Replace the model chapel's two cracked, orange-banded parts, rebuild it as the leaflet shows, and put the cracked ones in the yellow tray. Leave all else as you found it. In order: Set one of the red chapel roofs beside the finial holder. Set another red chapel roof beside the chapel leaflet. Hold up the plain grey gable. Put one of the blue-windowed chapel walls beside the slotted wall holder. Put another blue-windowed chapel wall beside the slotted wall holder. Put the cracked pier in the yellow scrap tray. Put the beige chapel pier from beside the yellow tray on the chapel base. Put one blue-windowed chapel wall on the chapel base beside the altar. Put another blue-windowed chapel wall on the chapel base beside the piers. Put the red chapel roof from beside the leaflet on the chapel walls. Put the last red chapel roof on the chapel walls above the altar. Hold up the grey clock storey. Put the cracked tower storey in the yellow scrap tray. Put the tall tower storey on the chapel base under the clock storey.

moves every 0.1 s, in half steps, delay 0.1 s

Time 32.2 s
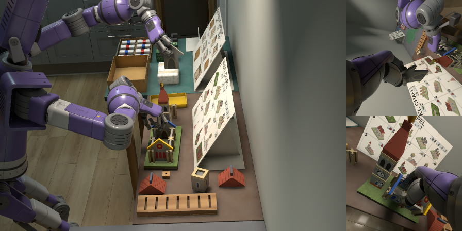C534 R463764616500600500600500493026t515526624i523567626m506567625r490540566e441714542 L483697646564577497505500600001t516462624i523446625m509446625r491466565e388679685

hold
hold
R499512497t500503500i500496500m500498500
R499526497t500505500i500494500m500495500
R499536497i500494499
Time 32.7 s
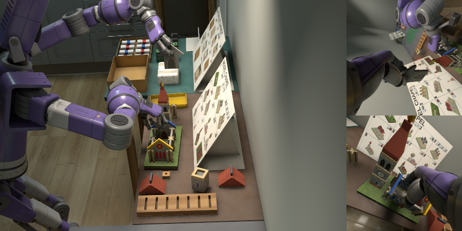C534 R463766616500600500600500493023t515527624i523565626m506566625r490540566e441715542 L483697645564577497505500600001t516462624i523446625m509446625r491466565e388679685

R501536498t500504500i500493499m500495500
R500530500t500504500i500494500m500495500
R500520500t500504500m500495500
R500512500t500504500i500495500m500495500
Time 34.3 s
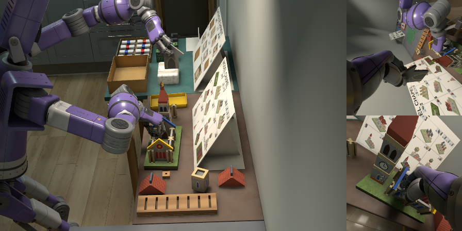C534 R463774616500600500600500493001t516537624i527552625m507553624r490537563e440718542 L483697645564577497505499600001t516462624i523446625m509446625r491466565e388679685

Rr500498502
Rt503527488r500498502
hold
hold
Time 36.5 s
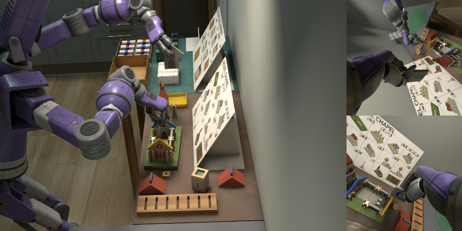C534 R472738585501600500600499495001t515537624i524553626m507553625r490534566e426699513 L483697645564577497505500600001t516462624i523446625m509446625r491466565e388679685

R528520391
R527528393
R528538398e434488456
R527546400500498500500e441492467
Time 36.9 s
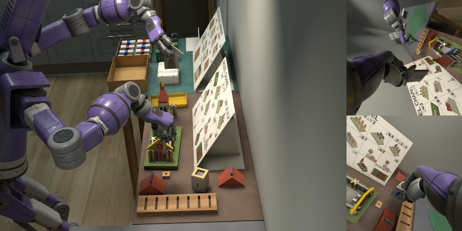C534 R478742560501600500600499496001t515537624i524553626m507553625r490534566e408695498 L483697645564577497505500600001t516462624i523446625m509446625r491466565e388679685

R525552407
R523558413501498498500
R520560424
R516558436
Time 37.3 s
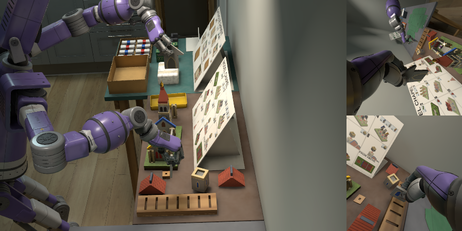C534 R483754541502600500600498497001t515537624i524553626m507553625r490534566e400693494 L483697645564577497505500600001t516462624i523446625m509446625r491466565e388679685

R512554456
R508550469
R504540487
R501530496
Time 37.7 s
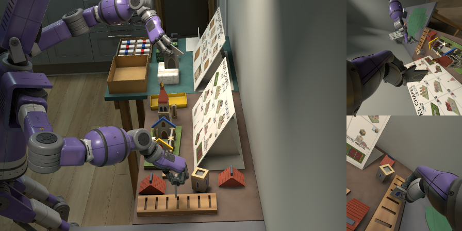C534 R485763533502600500600498497001t515537624i524553626m507553625r490534566e400693494 L483697645564577497505500600001t516462624i523446625m509446625r491466565e388679685

R500518500
hold
hold
R498498499500498500500
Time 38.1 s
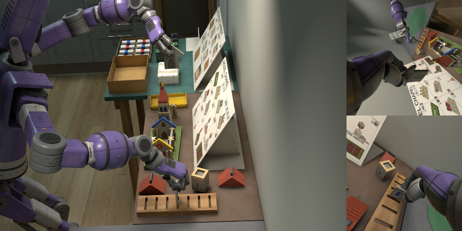C534 R486768532502600500600498497001t515537624i524553626m507553625r490534566e401694494 L483697645564577497505499600001t516462624i523446625m509446625r491466565e388679685

hold
hold
R502508501504500495500
R502516501506500494500
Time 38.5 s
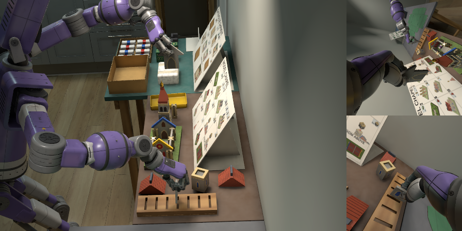C534 R486768532503600501600497498001t515537624i524553626m507553625r490534566e400693494 L483697645564577497505500600001t516462624i523446625m509446625r491466565e388679685

R500520500504500493500
R500518500504500495500
R499514502
R500508500
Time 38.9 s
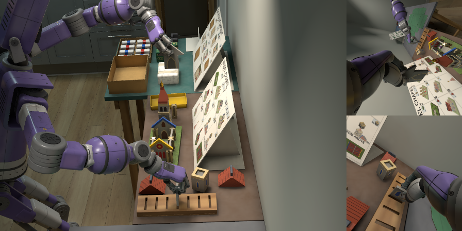C534 R486771532507600504600494498001t515537624i524553626m507553625r490534566e400694494 L483697645564577497505500600001t516462624i523446625m509446625r491466565e388679685

R500504500
hold
hold
hold
R499504497502500501500
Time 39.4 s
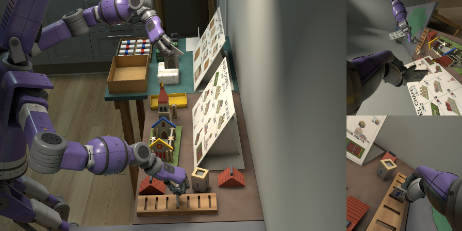C534 R486772532507600504600493498001t515537624i524553626m507553625r490534566e401694494 L483697645564577497505500600001t516462624i523446625m509446625r491466565e388679685

R499508497504498501500
R499510497
R500510500
R500510500502500501500
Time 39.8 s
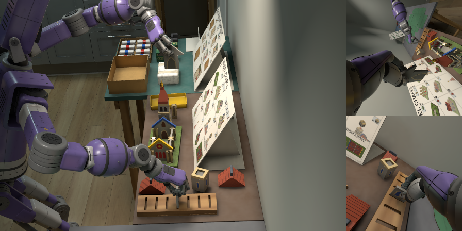C534 R486774532506600506600494499001t515537624i524553626m507553625r490534566e401694494 L483697645564577497505499600001t516462624i523446625m509446625r491466565e388679685

R500510500
R500506500
hold
hold
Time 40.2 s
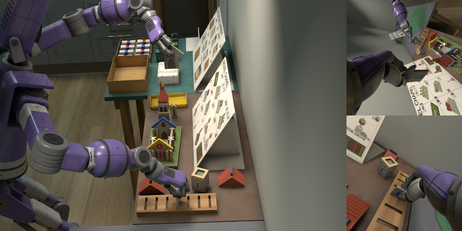C534 R486776532506600506600494499001t515537624i524553626m507553625r490534566e401694495 L483697645564577497505500600001t516462624i523446625m509446625r491466565e388679685

R500506500
R500514500500498500500
R500516500502498501500
R500512500503498499500
R501508498503498499500
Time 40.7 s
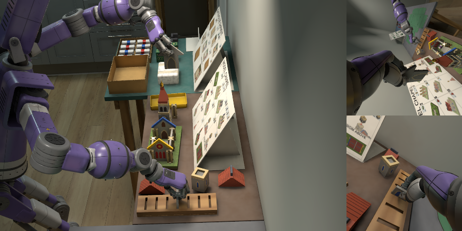C534 R486778532505600507600495500001t515537624i524553626m507553625r490534566e402695495 L483697645564577497505500600001t516462624i523446625m509446625r491466565e388679685

R501506498
hold
hold
R500506500t502521492i498490497m498491496r500499501
R500508500t501507498i499497499m499497499
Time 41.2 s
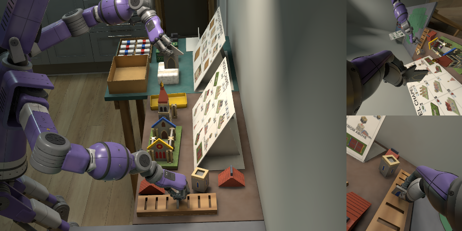C534 R486778532506599508600494501001t516537624i524553626m507553624r490534566e402695495 L483697645564577497505500600001t516462624i523446625m509446625r491466565e388679685

Rt500499500i500501500m501500500r500500499
R501506498t500499500i500502500m501501500r500501499
R499500497t500499500i500502500m501503500
R499492497i500506501m500503500
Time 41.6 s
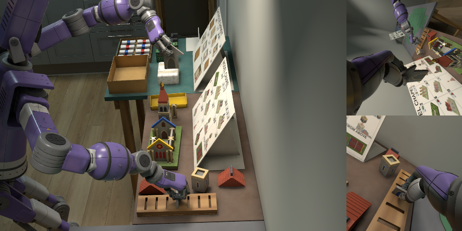C534 R486779532506599508600494501004t515534625i523553626m508554625r490534565e402695495 L483697645564577497505500600001t516462624i523446625m509446625r491466565e388679685

R499482497t500496499i500510499m500506500r500501500
R498472499500498500500t500490499i500516497m499511500r500503501
R497462497t500491500i500514498r500504501e480494492
R497452497t500496500i501508499r500504501
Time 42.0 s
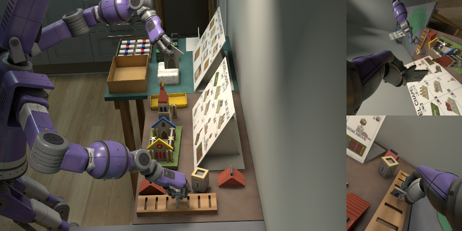C534 R486776532506599508600494501016t515530624i523560626m507561625r490535566e401694495 L483697645564577497505500600001t516462624i523446625m509446625r491466565e388679685

R493442508500502500500i501501501r500503500
R488434524
R481430547497502501500
R476430564497502503500
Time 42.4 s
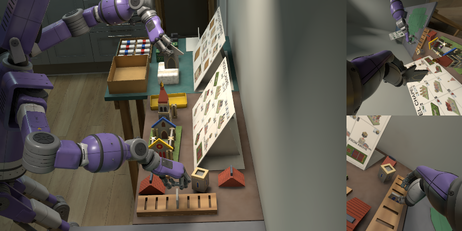C534 R484764534506599508600494500027t515526624i524568625m507567625r490540566e396692493 L483697645564577497505499600001t516462624i523446625m509446625r491466565e388679685

R473430580497502503500m500501501
R471436585497502503500
R471440592497502503500
R470446595497502501500
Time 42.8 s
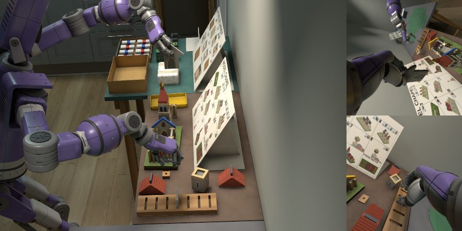C534 R478749550504600505600496499027t515526624i524567625m507568626r490540566e400692494 L483697645564577497505499600001t516462624i523446625m509446625r491466565e388679685

R469452599499502502500
R468458601499504504500
R468466601497504503500
R467476605497502503500e592520567
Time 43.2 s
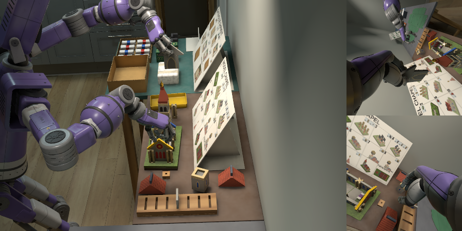C534 R471739571503600504600497496027t515526624i524567625m507568626r490540566e415697503 L483697645564577497505499600001t516462624i523446625m509446625r491466565e388679685

R468496601497502503500e587518578
R469514597
R472544581497502503500
R479566567
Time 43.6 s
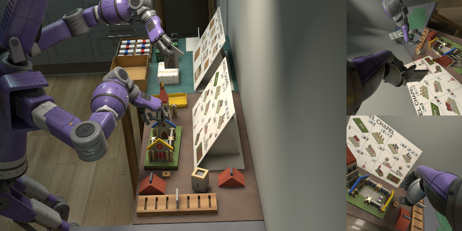C534 R465739591502600502600498495027t515526624i524567625m507568626r490540566e431702518 L483697645564577497505499600001t516462624i523446625m509446625r491466565e388679685

R486580544497502501500
R492584527499502502500
R494576511499502502500
R499564504
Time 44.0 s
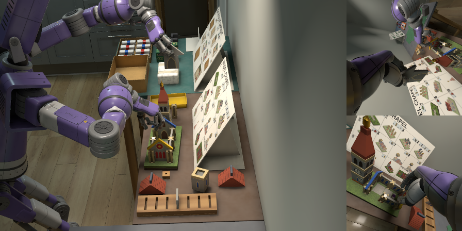C534 R462753599501600500600500493027t515526624i524567625m507568626r490540566e434707524 L483697645564577497505499600001t516462624i523446625m509446625r491466565e388679685

R500548500
R500534500
R500518500
hold
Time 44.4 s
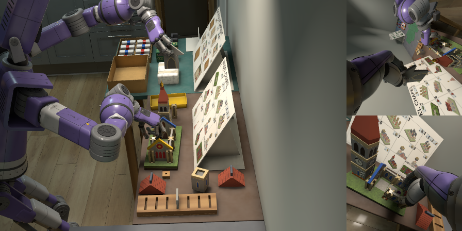C534 R462764599500600500600500493027t515526624i524567625m507568626r490540566e434711525 L483697645564577497505499600001t516462624i523446625m509446625r491466565e388679685

R500500500
hold
R500502500t500502501i500497500m500496500
R500512500t500504501i500495500m500494500
R500524500t500504500i500495500m500494499
